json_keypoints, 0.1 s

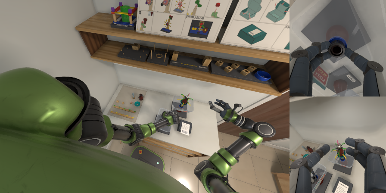R 603 -223 496, 72 61 -34, 61 -79 -12, 32, tips 0 -25 145, 12 24 147, -12 24 147. L 481 21 120, 0 0 -100, 51 86 0, 25, tips 0 21 145, 12 -23 147, -12 -19 146. Base. Camera 98 31 1060, 48 26 -83, 48 -88 0
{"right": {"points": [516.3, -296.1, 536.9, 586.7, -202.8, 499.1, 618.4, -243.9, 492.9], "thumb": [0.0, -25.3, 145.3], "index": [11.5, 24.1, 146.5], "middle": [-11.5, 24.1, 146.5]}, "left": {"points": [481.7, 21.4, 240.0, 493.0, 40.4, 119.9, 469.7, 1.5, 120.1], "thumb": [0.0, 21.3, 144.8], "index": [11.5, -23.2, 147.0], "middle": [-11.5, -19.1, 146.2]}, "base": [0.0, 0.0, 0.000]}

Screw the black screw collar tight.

{"right": {"points": [515.7, -295.8, 537.2, 586.0, -202.4, 499.3, 618.0, -243.9, 493.2], "thumb": [0.0, -25.2, 145.0], "index": [11.5, 24.4, 146.6], "middle": [-11.5, 24.4, 146.6]}, "left": {"points": [479.2, 20.7, 240.4, 490.3, 30.2, 120.4, 468.8, 11.5, 120.3], "thumb": [0.0, 2.9, 137.1], "index": [11.5, -4.3, 140.9], "middle": [-11.5, -6.3, 142.2]}, "base": [0.1, 0.1, 0.000]}
